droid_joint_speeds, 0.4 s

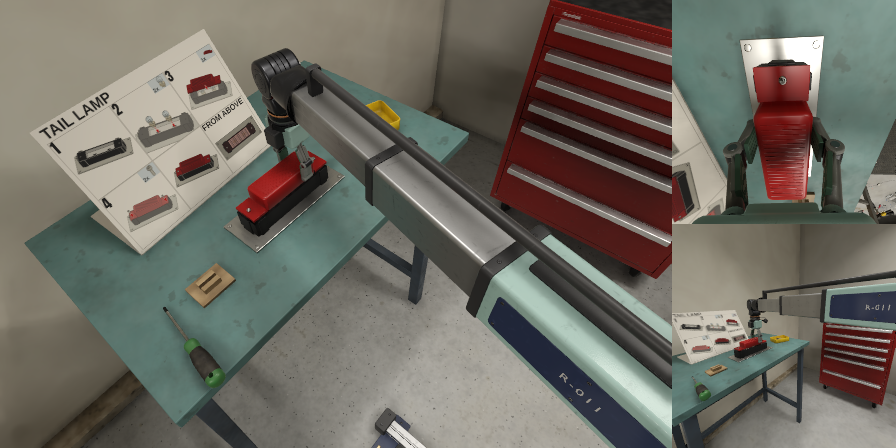R joints 13 90 185 185 0 -90 -103, 859 -185 76, 0 0 -100, -100 -1 0, 57. Torso joints 667. Base. Camera 298 238 733, 46 -43 -78, -74 -67 -7

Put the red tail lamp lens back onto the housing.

[0.00, 0.00, 0.000, 0.000, 0.00, 0.00, 0.00, 0.52, 0.000, 0.000, 0.000, 0.000]
